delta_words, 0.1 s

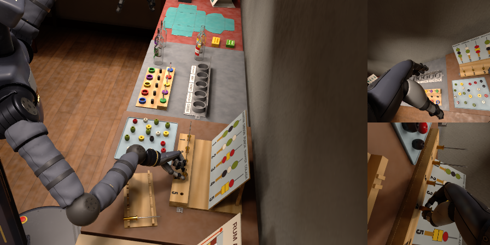R 93 1064 966, 73 59 -35, 45 -3 89, 0, tips 15 36 124, 16 58 125, 7 45 63, -10 42 56, -22 42 51. L -121 524 1229, 0 100 0, -94 0 -33, 96, tips 15 12 123, 21 -106 124, 4 -106 125, -13 -107 122, -28 -104 102. Base. Camera 1977, 6 64 77, 100 -9 0

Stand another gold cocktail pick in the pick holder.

R left 1 down 5 away 1 tipnear 1 tipright 1 close 1t501511497i502490497m500500500r500500500l501499501 B500500500
